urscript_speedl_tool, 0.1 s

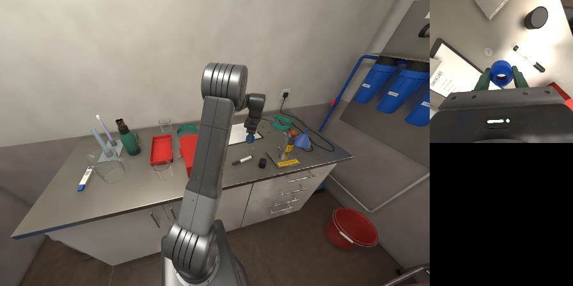R 203 510 650, 0 100 -1, -36 0 -93, 47. Base. Camera 610, 0 64 77, 100 0 0

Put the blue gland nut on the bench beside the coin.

speedl(in_tool([-0.090, 0.015, 0.148, -0.02, 0.01, 0.74]), a=5)
rq_move(170)
set_base([0.000, 0.000, 0.00])
